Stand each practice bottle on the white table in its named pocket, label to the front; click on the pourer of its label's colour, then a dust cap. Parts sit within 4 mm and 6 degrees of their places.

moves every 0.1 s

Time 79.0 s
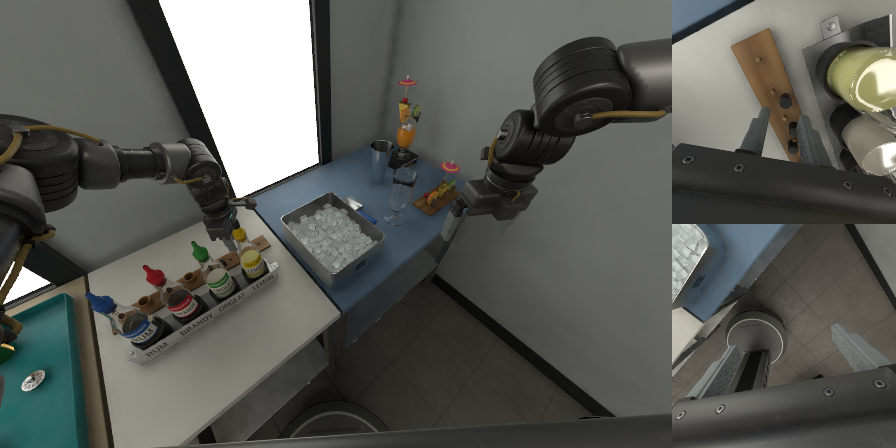C547 R571600332500600500599500514110e621513301 L422649365500600500507500400034e396547318

hold
hold
hold
L500507500
L500514500500500500497
Re500500500 L500521499e501518501
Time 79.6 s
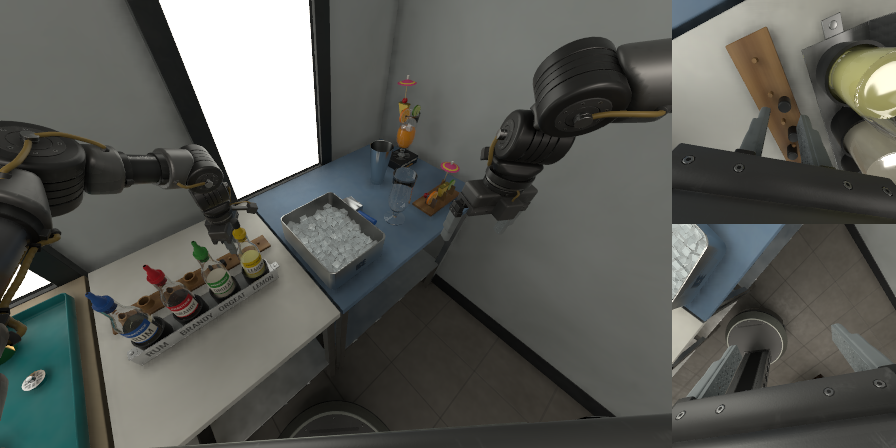C547 R571600332500600500599500514110e621513301 L422652364500600500507500400034e397550319

L500521500e500522500
L500520500
L499516500
L500510500
L500506500
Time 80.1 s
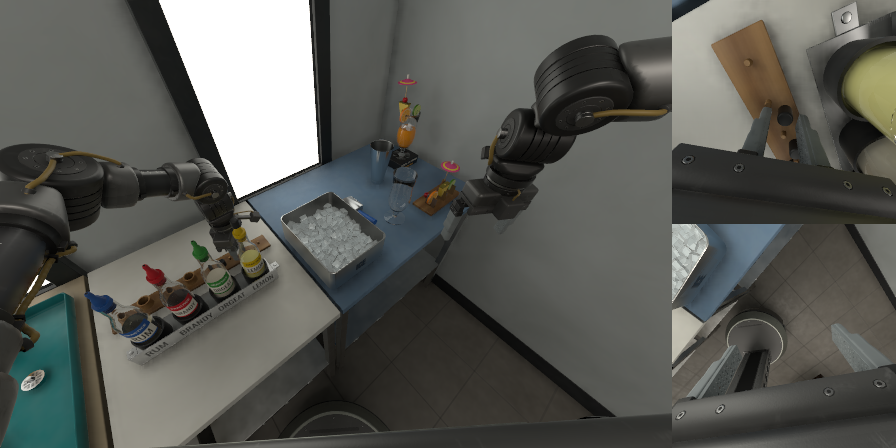C547 R571600332500600500599500514110e621513301 L422661364500600500507500400031e397557319

L501502500
hold
L500500500500500500469
hold
hold
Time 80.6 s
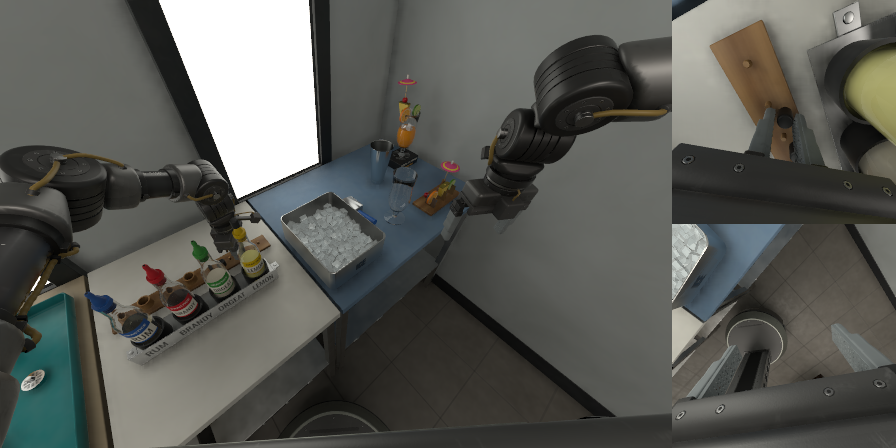C547 R571600332500600500599500514110e621513301 L422662364500600500507500400019e398558319

hold
hold
hold
L500491499
L500481499
L498466499
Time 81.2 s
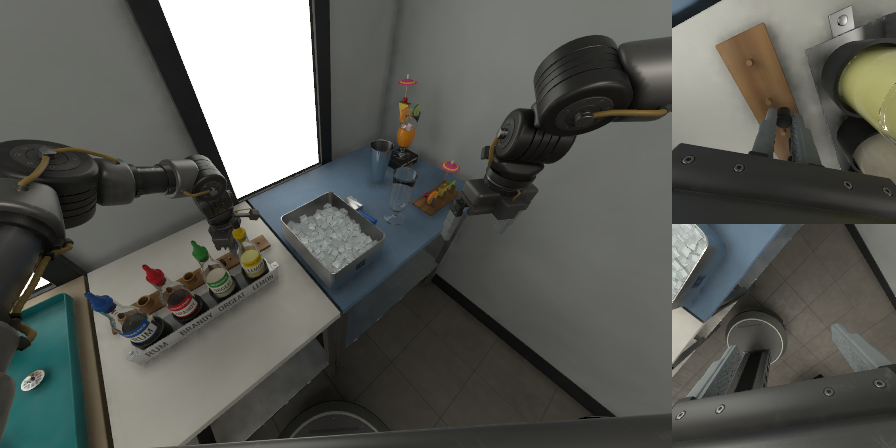C547 R571600332500600500599500514110e621513301 L422657364500600500507500400018e397555319

L496455497
L491444494
L486439491
L482436489
L482436487
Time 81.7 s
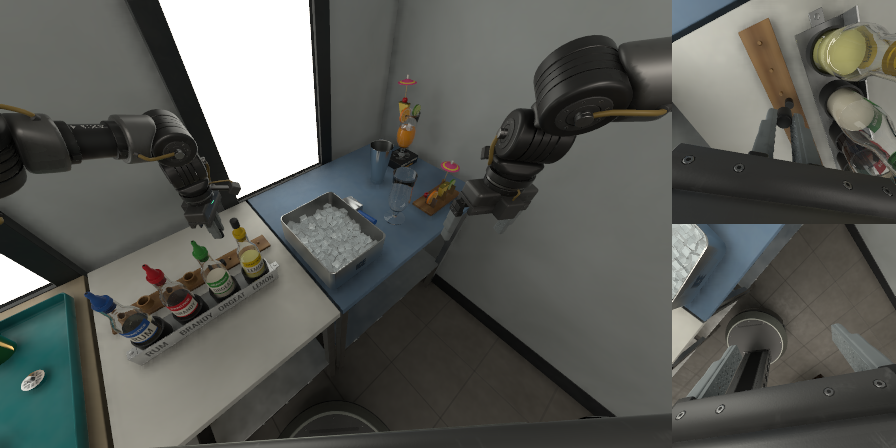C547 R571600332500600500599500514110e621513301 L416629361500600501507501400018e388538313

L484437483
L488439478e481459475
L495445470e484457473
L502455462e485462472
L512471456
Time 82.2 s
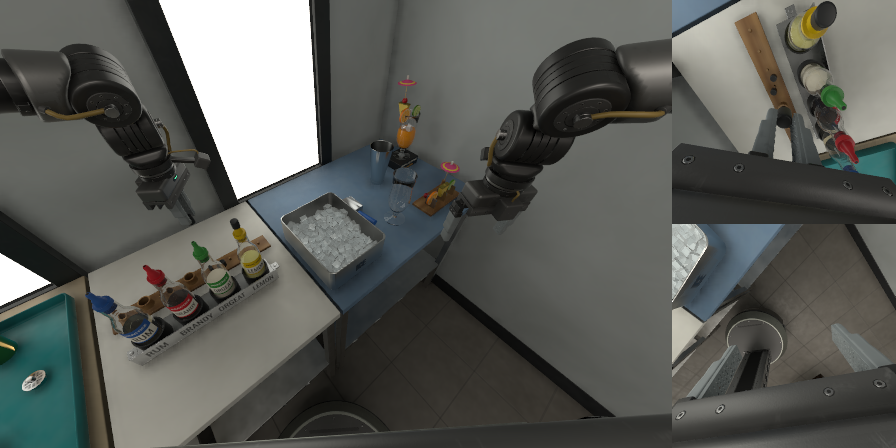C547 R571600332500600500599500514110e621513301 L413603347500600501507501400018e378518301

L520485455e490483482
L521496463e497485489
L516501474e500489494
L509502486
hold
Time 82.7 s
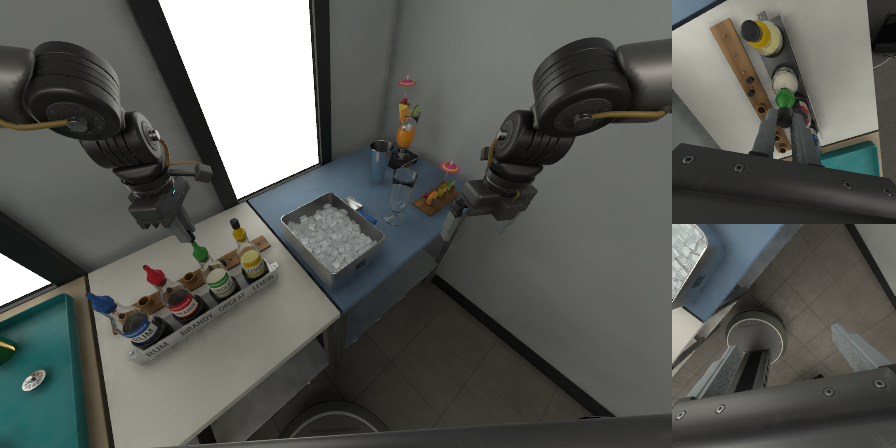C547 R571601332500600500599500514110e621513301 L420601333500600500507500400018e376512295

hold
hold
L501505500
L501509500
L501512499
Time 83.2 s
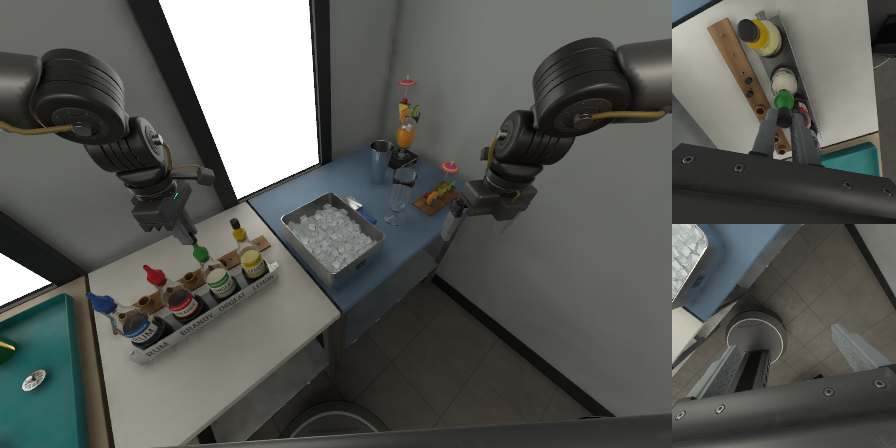C547 R571601332500600500599500514110e621513301 L421603333500600500507500400018e376513296

L500512500
L500512499
L500512499
L500511500
L500512500
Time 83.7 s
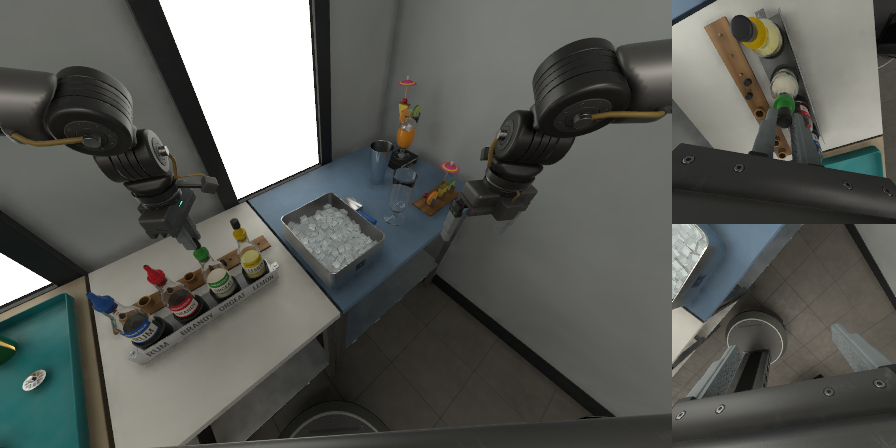C547 R571601333500600500599500514110e621513302 L421608334500600501507501400018e376516298

L500512499
hold
hold
hold
hold
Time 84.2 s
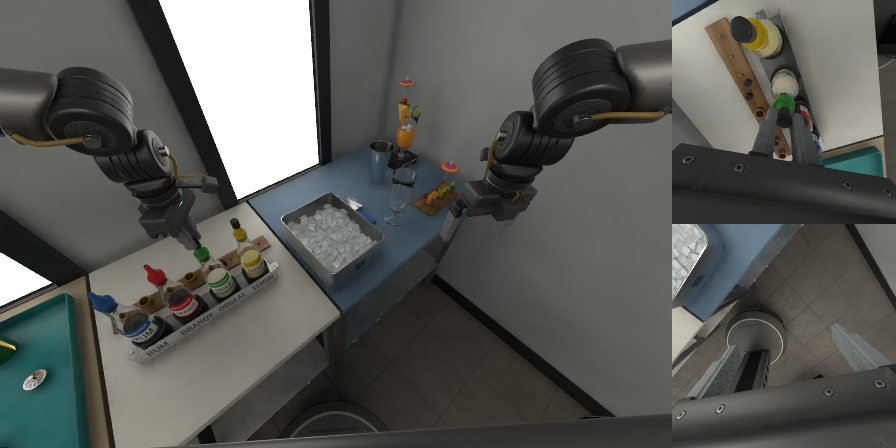C547 R571601333500600500599500514110e621513302 L421607334500600501507501400018e376517298

hold
L499506500499500500500
L499501500499500500516
L499500500
hold
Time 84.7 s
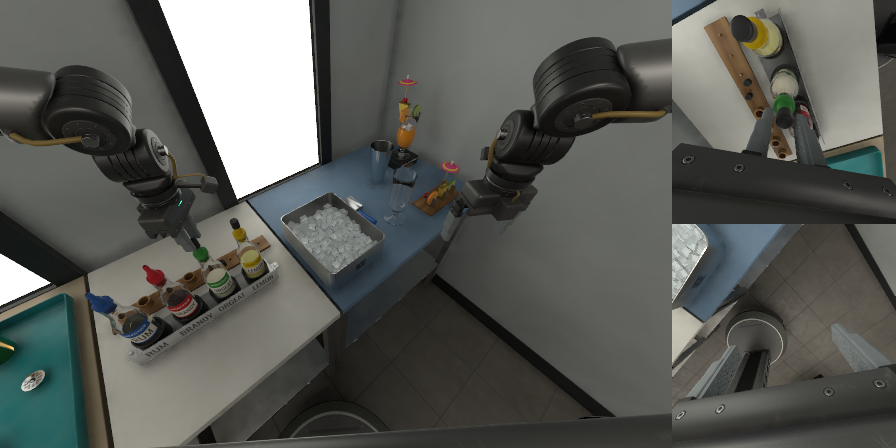C547 R571600332500600500599500514110e621513301 L421607333500600500507500400033e376516297

hold
L500498499
L500492500
L498487503
L493487510500498500500
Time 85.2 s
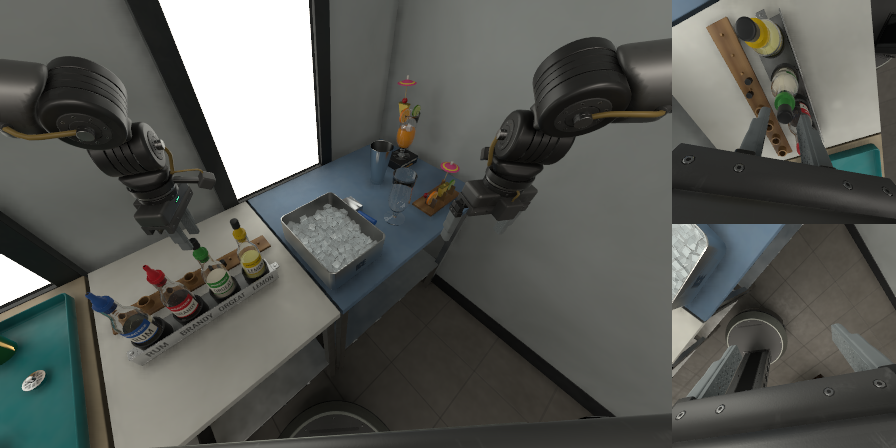C547 R571600332500600500599500514110e621513301 L420604334500600500507500400034e376515296

L487491517500495500500
L478497530500492500500e503501503
L471504539500489500500e506505508
L471516541500486500500
L477528536500484500500
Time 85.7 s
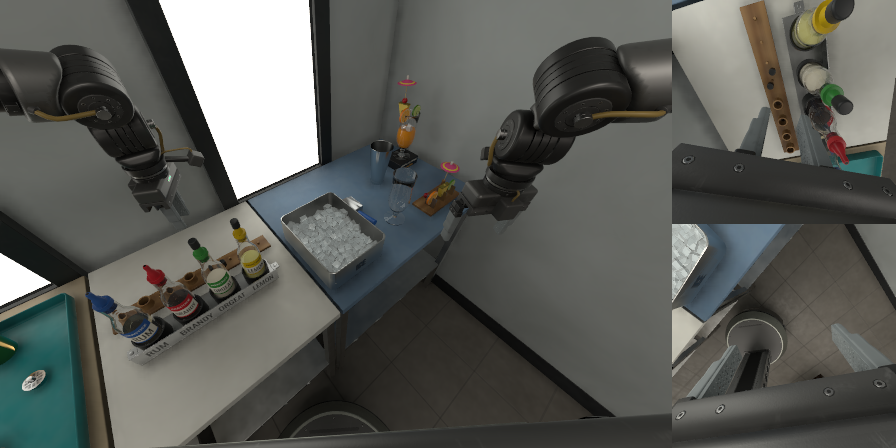C547 R571600332500600500599500514110e621513301 L409606350501600500525500403034e378516299

L486543529500482500500
L492555523501481501500
L498563516501481501500
L503566511501484500500e505549517
L508565504501488500500e502549512
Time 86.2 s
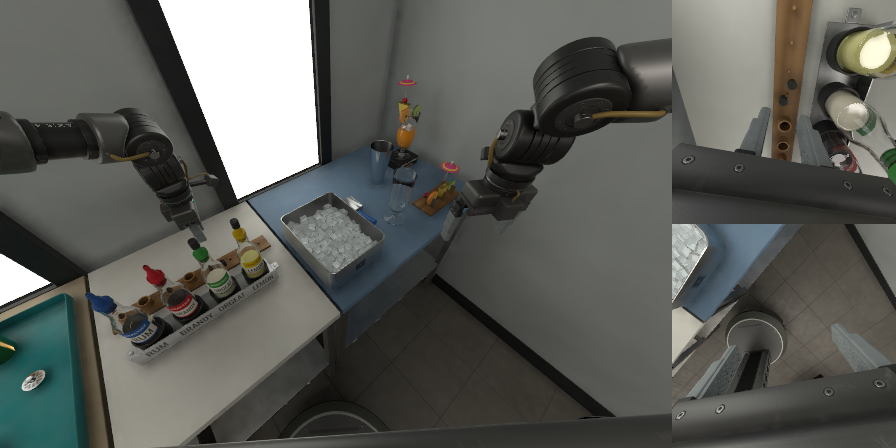C547 R571600332500600500599500514110e621513301 L407634359500600499551499414034e381535309

L511559497501492500500
L511545494
L509530494
L505515496
hold
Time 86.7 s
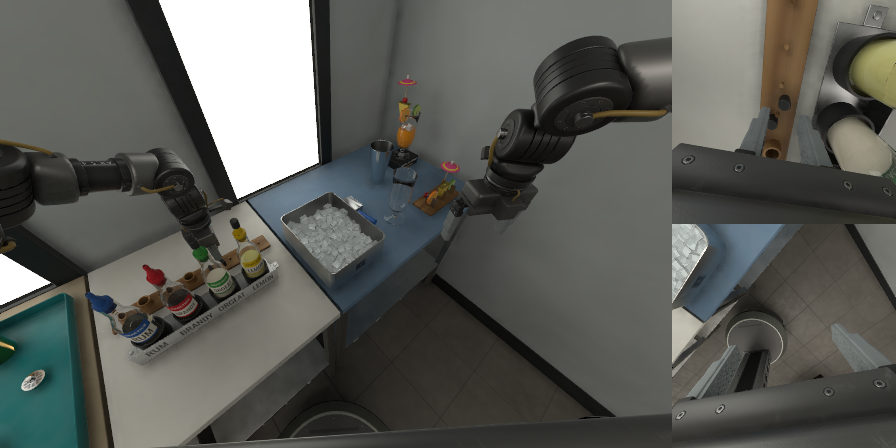C547 R571600332500600500599500514110e621513301 L411650357500600500556500417034e383549312

hold
hold
L500506500
L500513500500500500497
L500520500
L500522501
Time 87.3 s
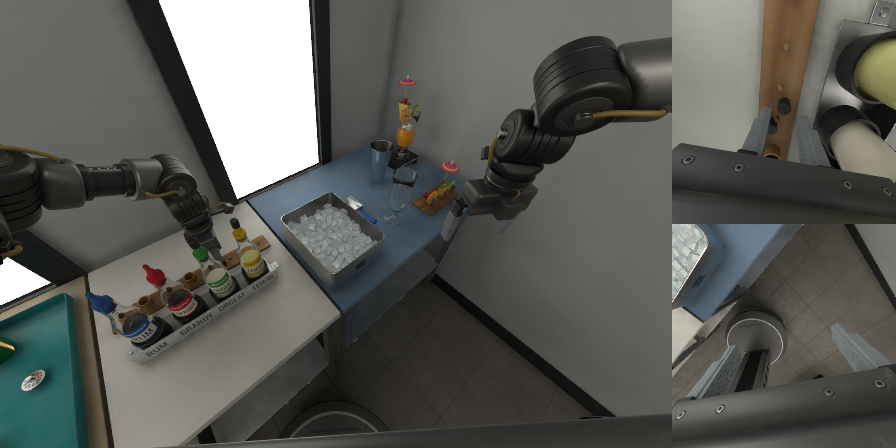C547 R571600332500600500599500514110e621513301 L410654357500600500556500417031e384552312

L500521500
L500516500
L500510500
L501505500
L500502500
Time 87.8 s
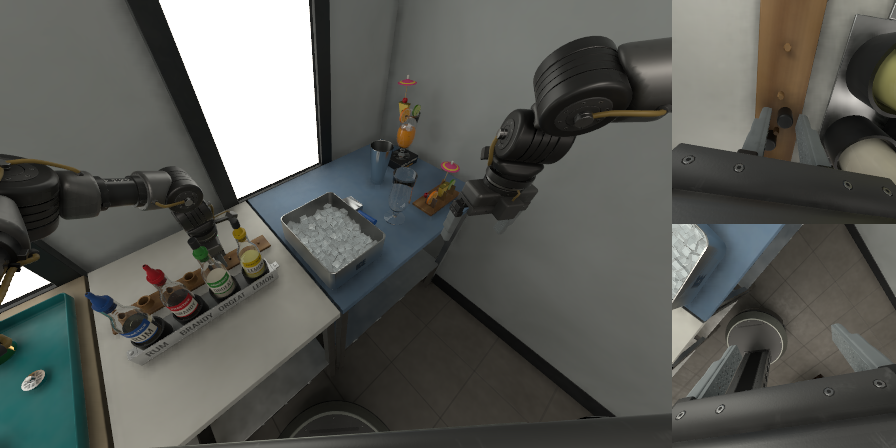C547 R571600332500600500599500514110e621513301 L411662357500600500556500417031e385557313

hold
hold
L500500500500499500469
hold
hold
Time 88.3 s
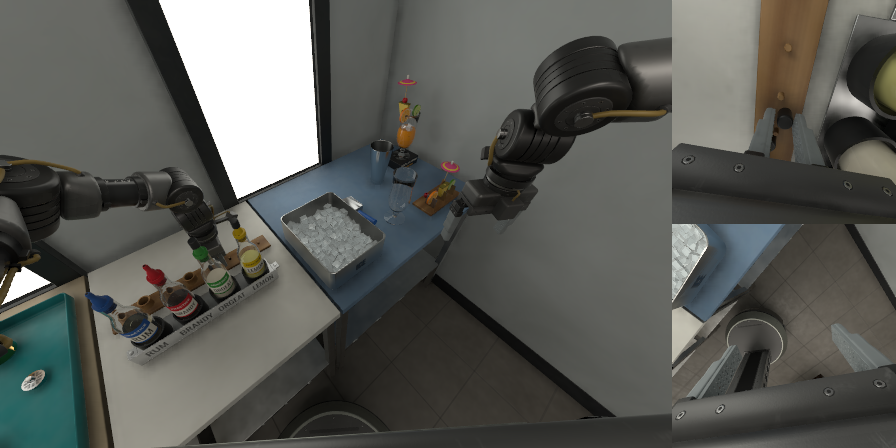C547 R571600332500600500599500514110e621513301 L411662357500600500556500417018e385557313

hold
hold
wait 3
L500491499
L499480499
L498465498
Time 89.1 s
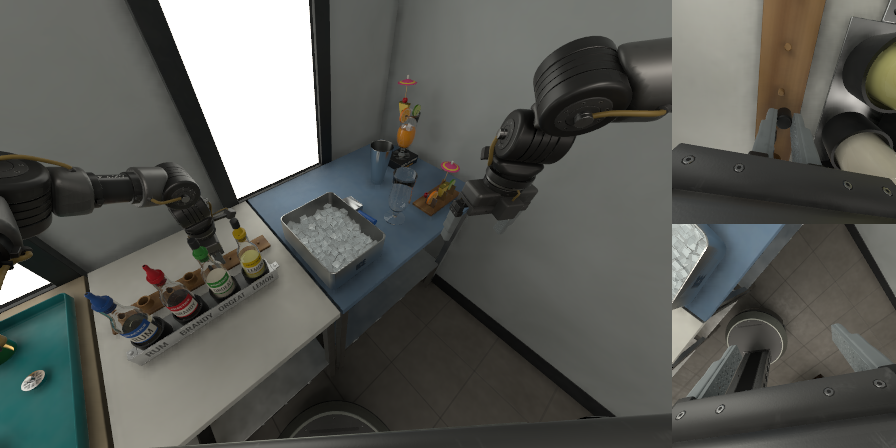C547 R571600332500600500599500514110e621513301 L410657357500600501556500417018e384555312

L495454496
L488445490
L481440484
L476437481499500500500e475459474
L476436479e477458471
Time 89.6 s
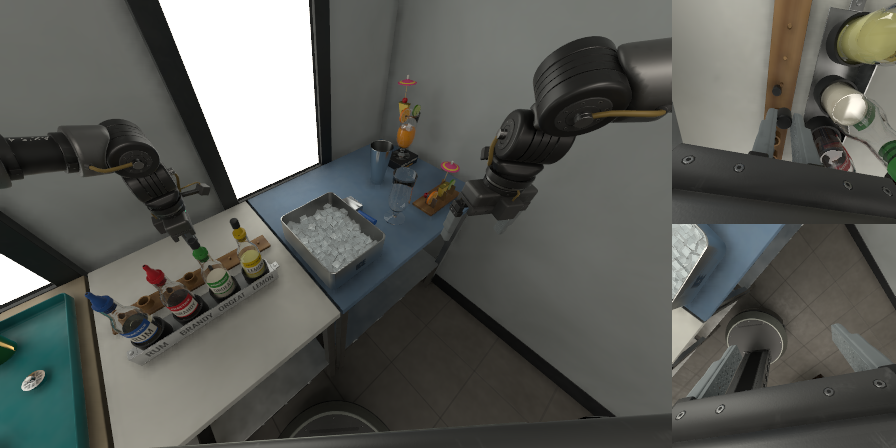C547 R571600332500600500599500514110e621513301 L404633352500600501556501417018e374538304

L478437475e478462469
L481439470e478464465
L486446462e480463462
L493455455e482467461
L505469450e486472464
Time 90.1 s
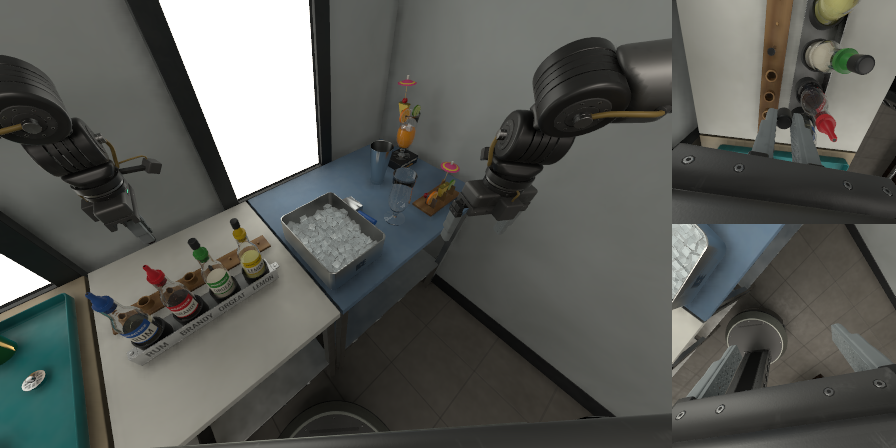C547 R571600332500600500599500514110e621513301 L396603334500600501556501417018e363520286

L515483450e489482472
L518495459e493491483
L516501471
L510502485
hold
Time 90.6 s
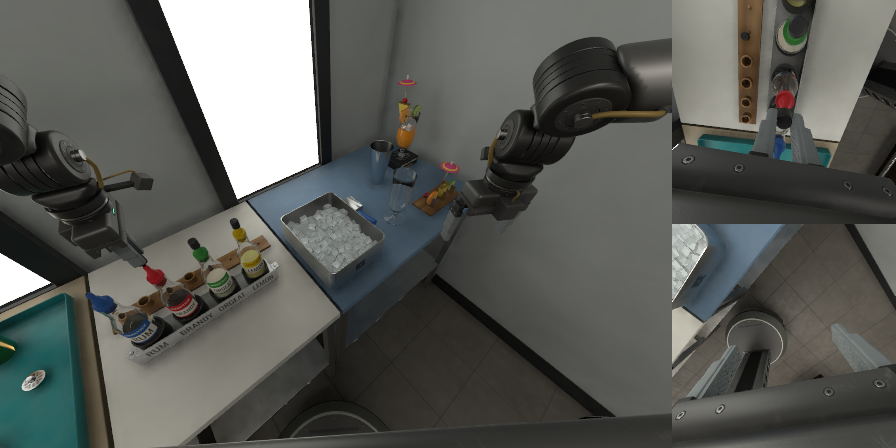C547 R571600332500600500599500514110e621513301 L402601318500600500556500417018e360515278

hold
hold
hold
L500505500
L500509500
L500512499
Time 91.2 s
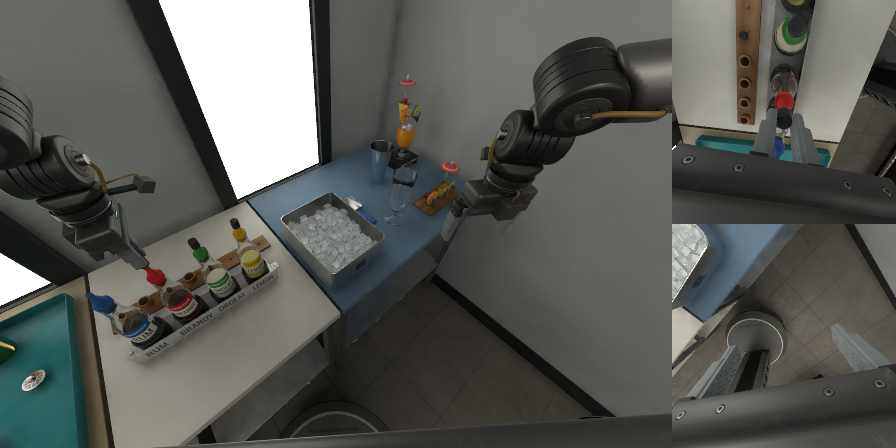C547 R571600332500600500599500514110e621513301 L402603318500600500556500417018e359516278

L500512499
L500512499
L500512500
L500512500
L500511500
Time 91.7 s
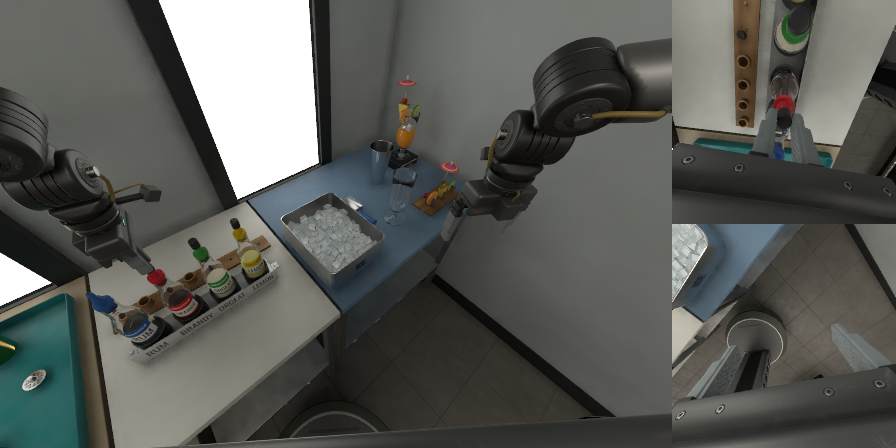C547 R571600333500600500599500514110e621513302 L402607319500600500556501417018e359519280

L500512500
hold
hold
hold
hold
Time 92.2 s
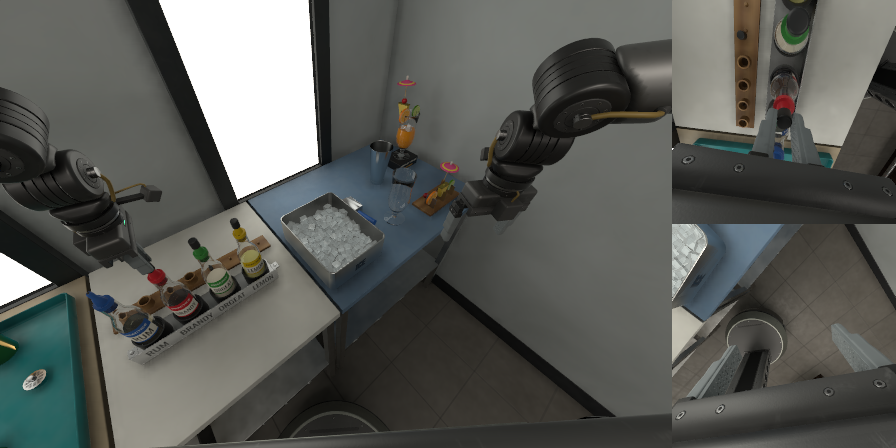C547 R571601333500600500599500514110e620513302 L402607319500600501556501417018e359519281

L499506500
L499501500499500499516
L499500500
hold
hold
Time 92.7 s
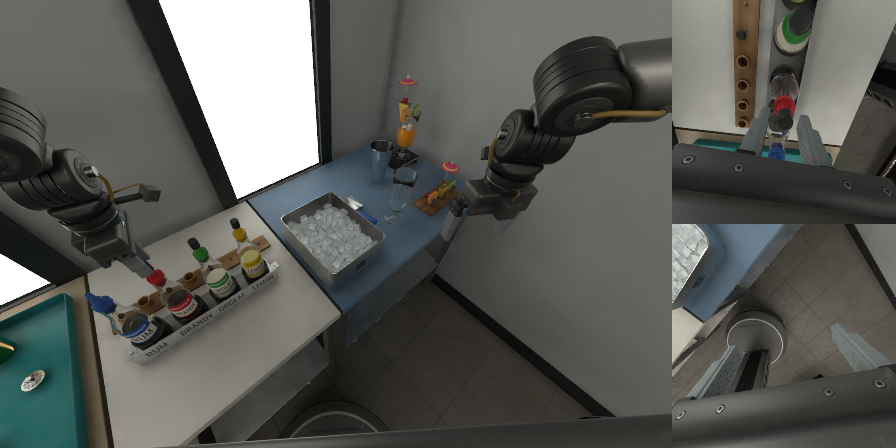C547 R571600332500600500599500514110e621513301 L403607318500600500556500417034e359519279

L501497499
L500492500
L498487503
L495487510e504490499
L491492517
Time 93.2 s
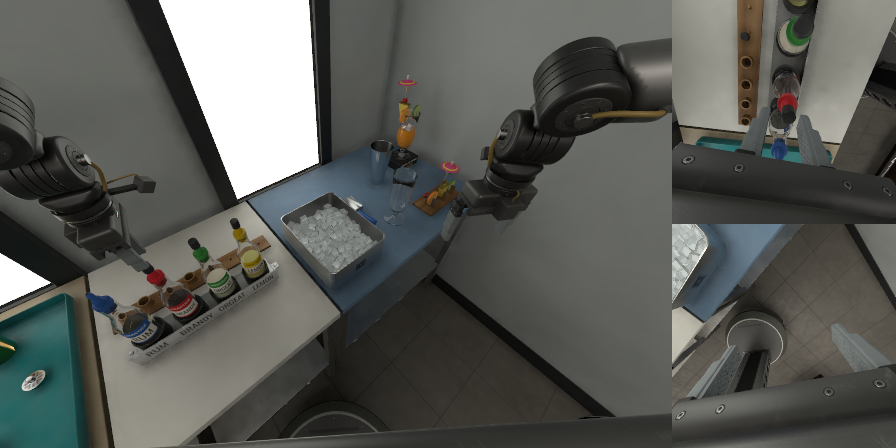C547 R571600332500600500599500514110e621513301 L402603319501600500556500417034e359517279

L487499528
L485508536
L488522540
L493536539
L500548536
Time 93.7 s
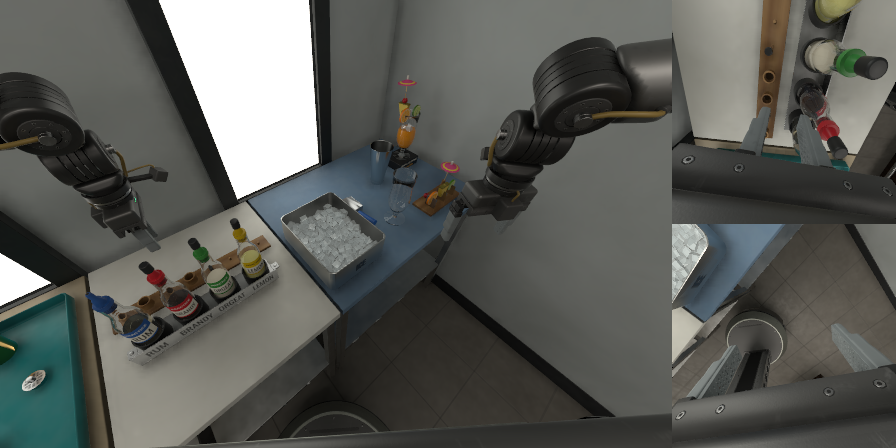C547 R571600332500600500599500514110e621513301 L396612338501600499556499417034e364521288

L504554534501501501500e516535534
L507558530
L508559527
L508558523
L508554519
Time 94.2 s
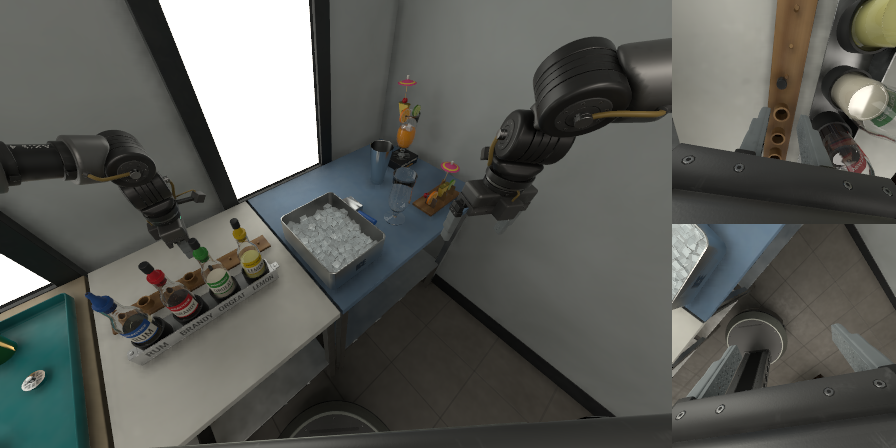C547 R571600332500600500599500514110e621513301 L399637350500600499556500417034e373538303

L507543512e510536513
L506529507
L503515503
hold
hold
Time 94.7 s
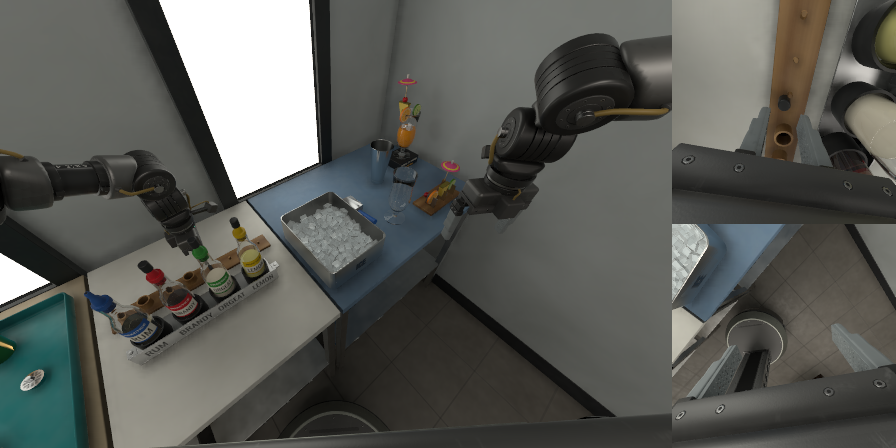C547 R571600332500600500599500514110e621513301 L401650354500600500556500417034e377548308

hold
L500507500
L500514500500500500497
L499521500
L499522500
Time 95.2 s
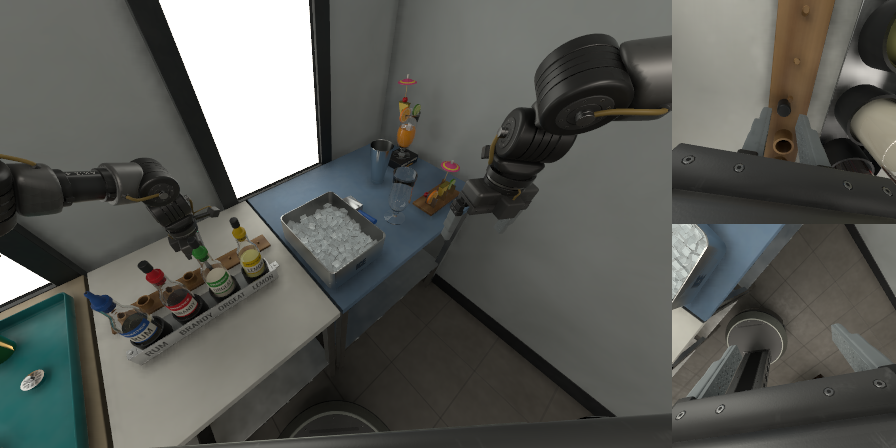C547 R571600332500600500599500514110e621513301 L401655354500600500556500417031e378551308

L500520500
L500516500
L500510500
L500506500
hold
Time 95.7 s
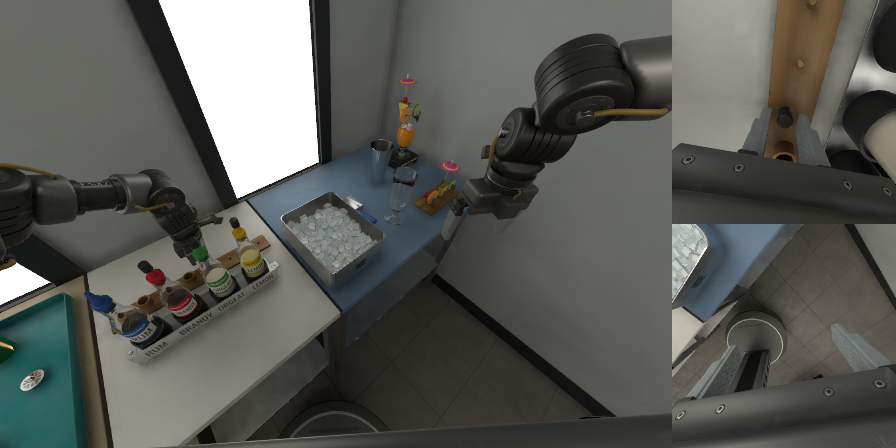C547 R571600332500600500599500514110e621513301 L401661354500600500556500417031e379556309

hold
hold
L500500500500500500469
hold
hold
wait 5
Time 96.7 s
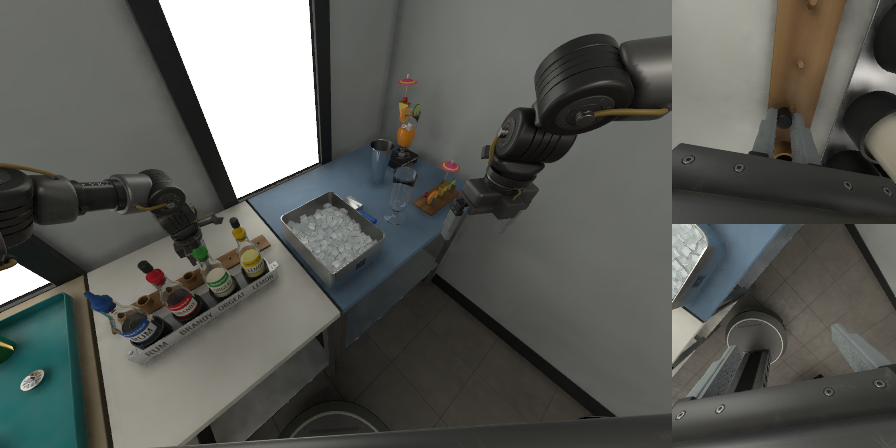C547 R571600332500600500599500514110e621513301 L401661354500600500556500417018e379556309

L500491499
L500481499
L499468499
L495461496
L486453488
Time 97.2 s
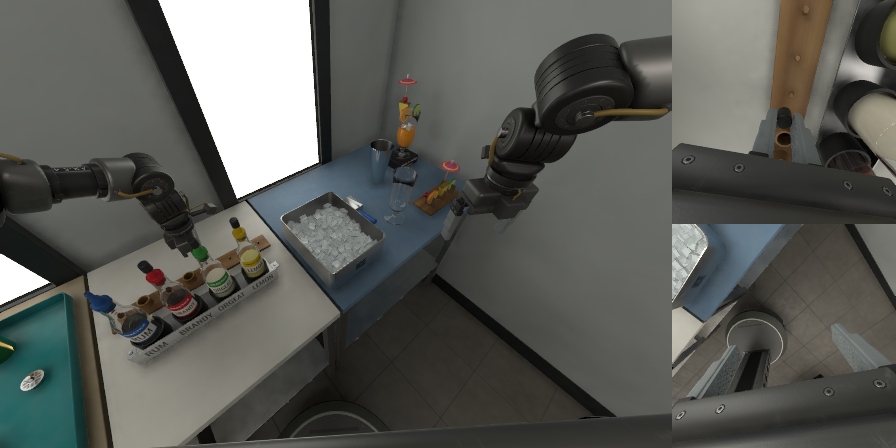C547 R571600332500600500599500514110e621513301 L400649353500600500556500417018e376549307

L478449480
L472446475
L470445473
L470445471
L472446469e476470461
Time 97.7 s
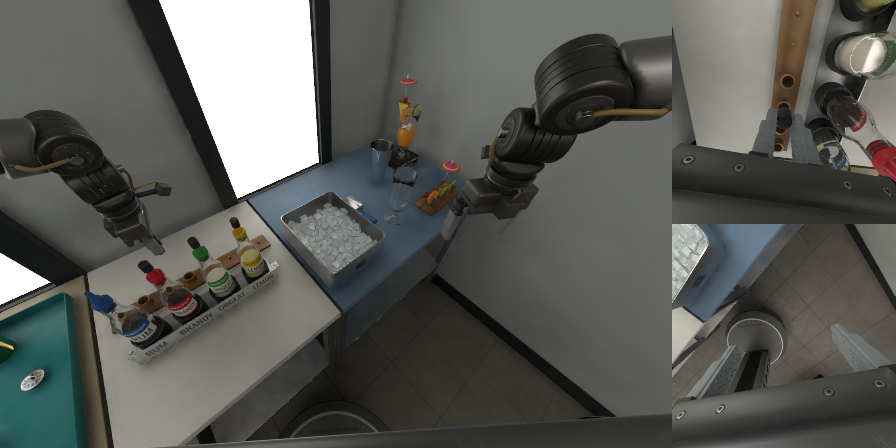C547 R571600332500600500599500514110e621513301 L386622341500600501556501417018e362534291

L474449464e477470457
L478452459e479473455
L484459451e479480451
L491465446e481484450
L503478443e483494455
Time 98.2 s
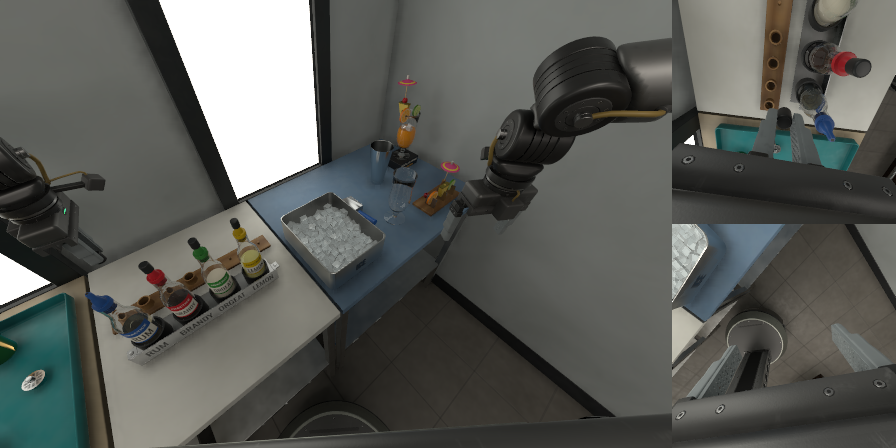C547 R571600332500600500599500514110e621513301 L378603322500600501556501417018e351523268

L512489446e486499463
L515498458e491502476
L513501472e494502485
L508502485e498500493
Le499500497
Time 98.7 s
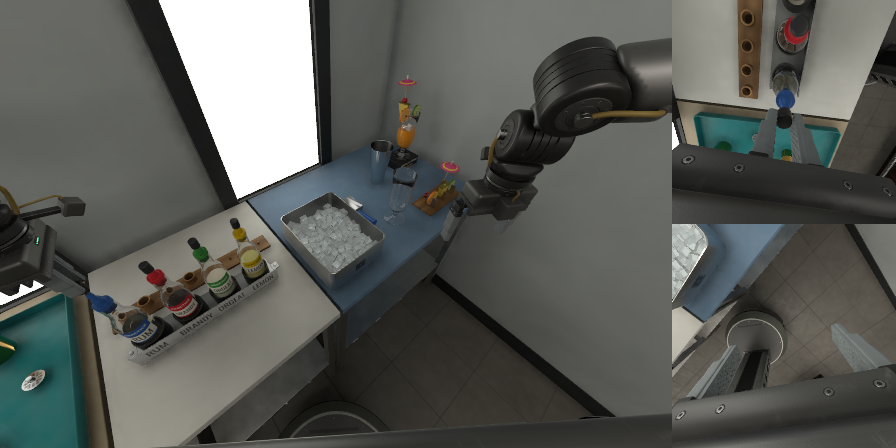C547 R571600332500600500599500514110e621513301 L383601303500600500556501417018e346524256

L501500499
hold
hold
L501504500
L501509500
L501512500
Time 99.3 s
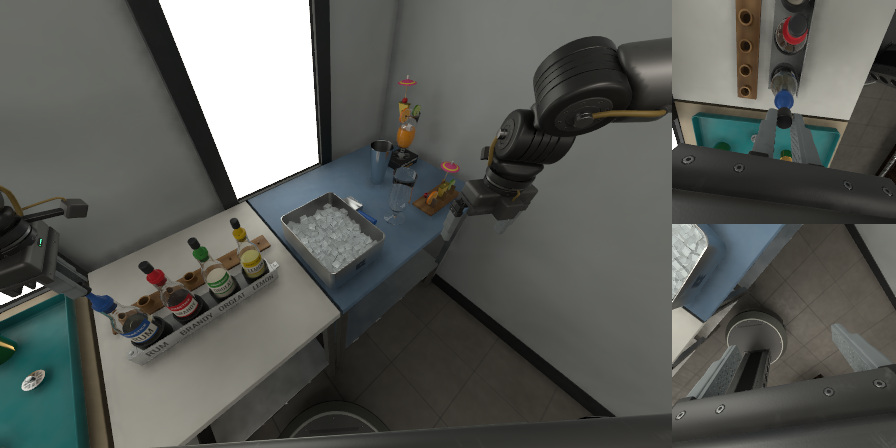C547 R571600332500600500599500514110e621513301 L384602303500600500556500417018e346524257

L500512500
L500512500
L500512500
L500511500
L500512499
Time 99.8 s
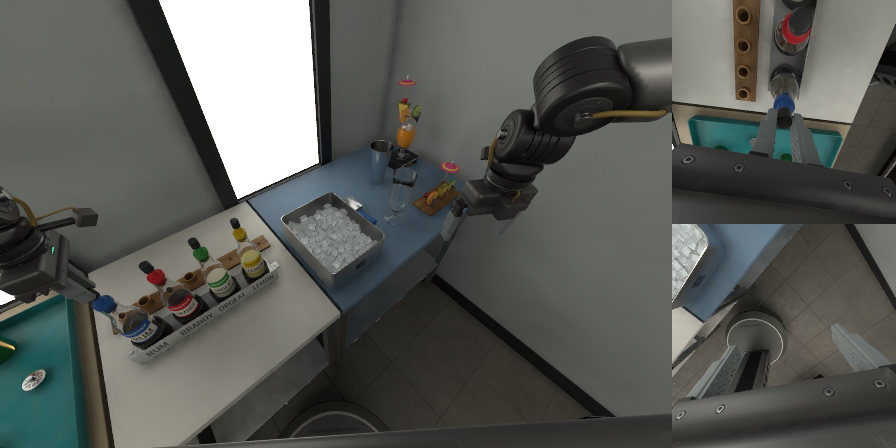C547 R571600333500600500599500514110e621513301 L384607303500600500556500417018e346526258

L500513500
hold
hold
hold
hold
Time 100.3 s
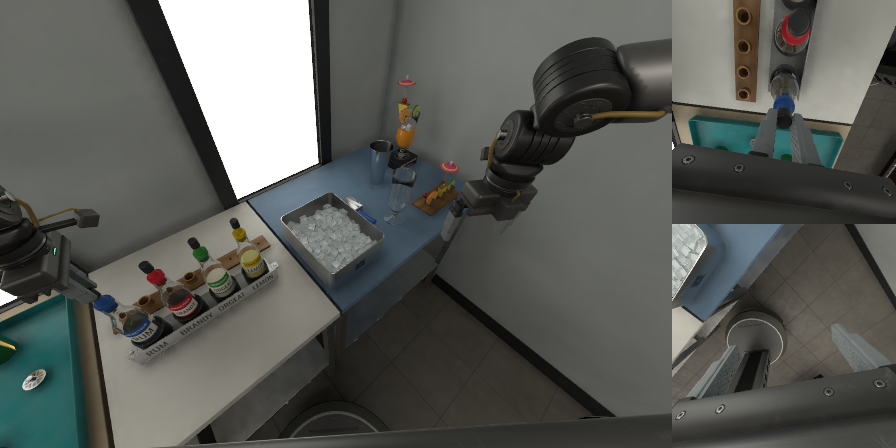C547 R571600333500600500599500514110e620513302 L384607304499600501556501417018e346527259

L499506500
L499501500499499499516
L498500500
hold
L500499499
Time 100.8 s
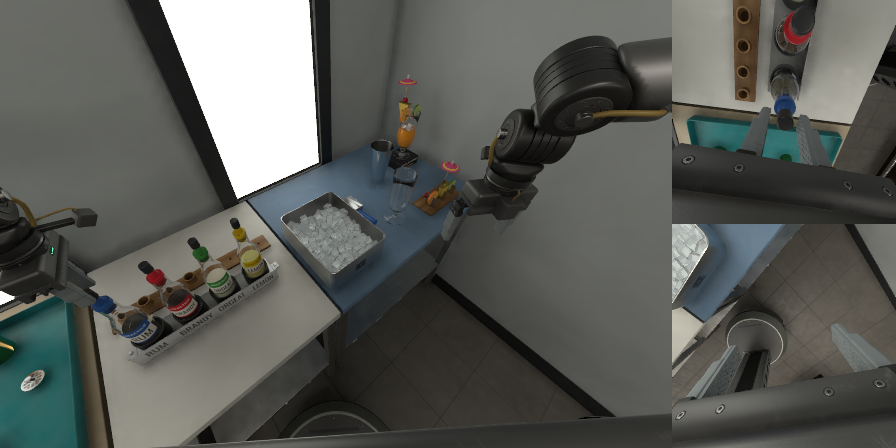C547 R571600332500600500599500514110e621513301 L384607303500600500556500417033e346527257

L501497499
L501492500
L500486502500500500508
L499484509e505487503
L497483518500500500516
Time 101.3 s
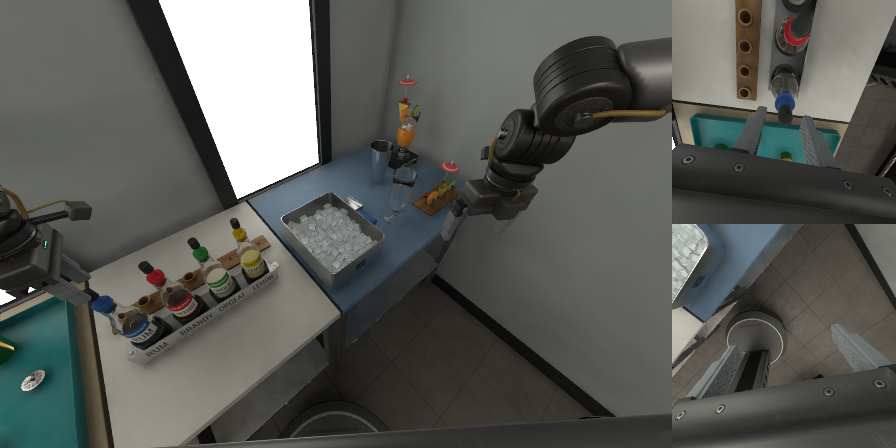C547 R571600332500600500599500514110e621513301 L384604304500600500556500417042e347525258

L495482532
L494481544500500500518
L493481550
L493482548500500500508e522480530
L494485537
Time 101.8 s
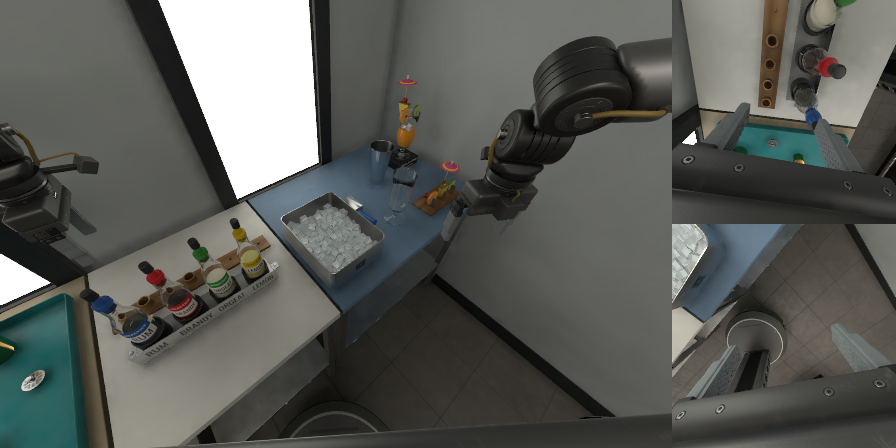C547 R571600332500600500599500514110e621513301 L381594324501600499556499417080e355516270

L496490524
L498495511
L499498504
hold
hold
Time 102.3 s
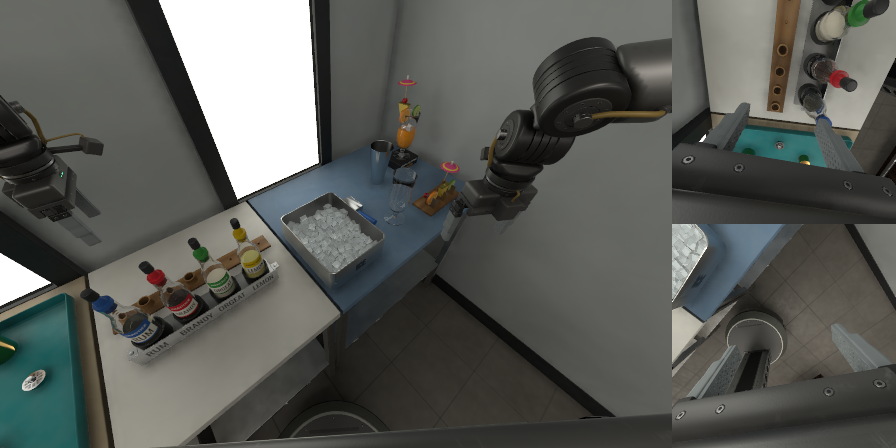C547 R571600332500600500599500514110e621513301 L380591331500600500556499417080e359513274

hold
hold
hold
hold
hold
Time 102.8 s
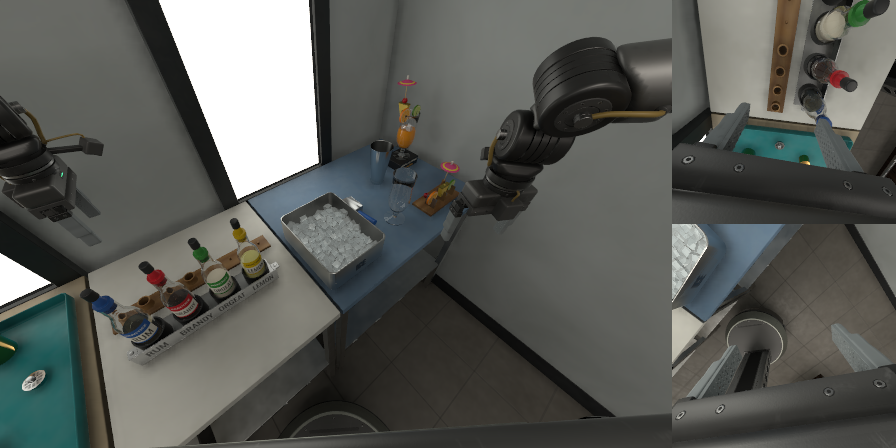C547 R571600332500600500599500514110e621513301 L380591331500600500556500417080e359513274

hold
hold
hold
hold
hold
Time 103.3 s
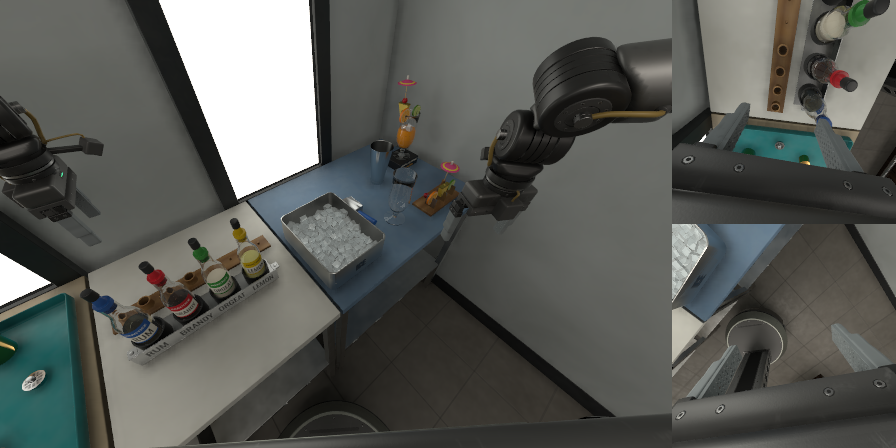C547 R571600332500600500599500514110e621513301 L380591331500600500556500417080e359513274

done
